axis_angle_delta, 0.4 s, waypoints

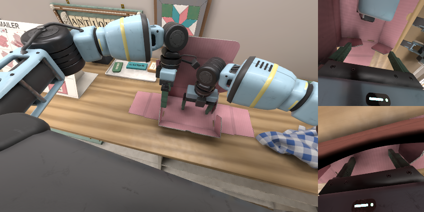R 531 -36 15, 1 0 -100, 9 -100 0, 96. L 498 94 98, -27 -2 -96, -96 -10 27, 108. Base. Head 18 54. Camera 185 23 467, 56 18 -81, 31 -95 0

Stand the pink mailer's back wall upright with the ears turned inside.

right position: 0.1 -0.2 -1.7; rotation: 0.31 0.17 -0.94 1.6; gripper: 9.6
left position: -1.1 0.0 -1.2; rotation: -0.08 -0.38 -0.92 2.6; gripper: 10.8
base: 0.0 0.0 0.0
